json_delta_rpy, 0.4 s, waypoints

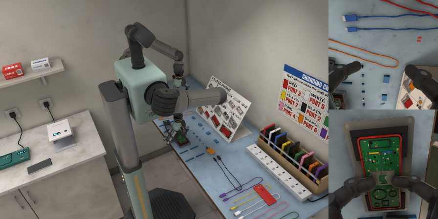R 264 49 872, -1 0 -100, -100 1 1, 20, tips 0 -20 128, 23 99 132, 0 18 130, -23 102 130. L 438 339 992, 0 1 -100, 100 -1 0, 64, tips 0 41 140, 23 -101 130, 0 -40 141, -23 -103 129. Base. Camera -286 -1141 2066, 29 75 -59, 90 -43 -10

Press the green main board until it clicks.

{"right": {"position": {"x": -0.9, "y": -1.8, "z": 14.0}, "rotation": {"roll": -0.1, "pitch": 0.1, "yaw": 0.0}, "thumb": {"thumb_x": 0.0, "thumb_y": -0.8, "thumb_z": 0.8}, "index": {"index_x": 0.0, "index_y": 3.5, "index_z": -3.4}, "middle": {"middle_x": 0.0, "middle_y": -0.5, "middle_z": 0.9}, "ring": {"ring_x": 0.0, "ring_y": 1.8, "ring_z": -1.0}}, "left": {"position": {"x": 0.3, "y": -0.3, "z": 0.0}, "rotation": {"roll": -0.6, "pitch": -0.1, "yaw": -0.6}, "thumb": {"thumb_x": 0.0, "thumb_y": -0.7, "thumb_z": -1.0}, "index": {"index_x": 0.0, "index_y": -1.1, "index_z": -0.9}, "middle": {"middle_x": 0.0, "middle_y": -0.5, "middle_z": 0.0}, "ring": {"ring_x": 0.0, "ring_y": -0.1, "ring_z": -0.1}}, "base": {"forward": -0.4, "left": -0.5, "turn_left": 0.0}}
